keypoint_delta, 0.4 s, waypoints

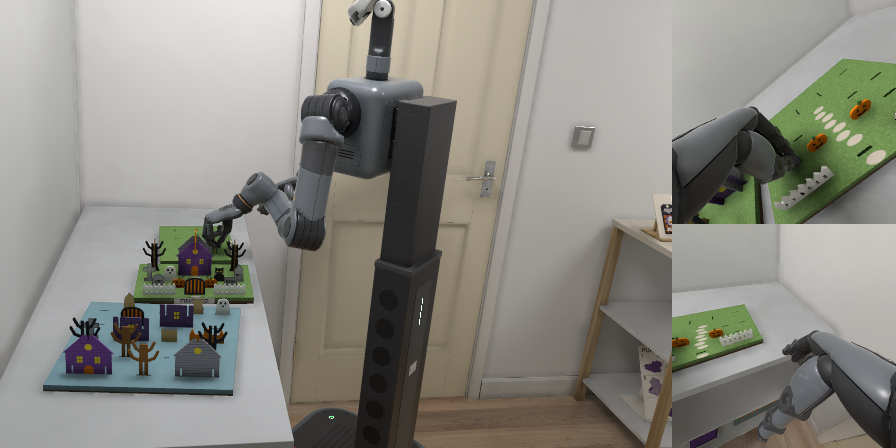R -139 687 2140, -19 85 -50, -86 10 50, 96, tips 17 -13 122, 29 106 123, 6 107 125, -18 107 121. L -294 714 1869, -9 100 0, 98 9 18, 0, tips 17 -38 123, 24 -52 125, 6 -51 125, -14 -43 57. Base. Camera 764, 3 32 95, 100 -9 0

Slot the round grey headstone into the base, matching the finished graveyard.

R500500500499500500499500500t500500500 L500498500505501501496500499t500503500i500497500m500497500r500500500 B500500500
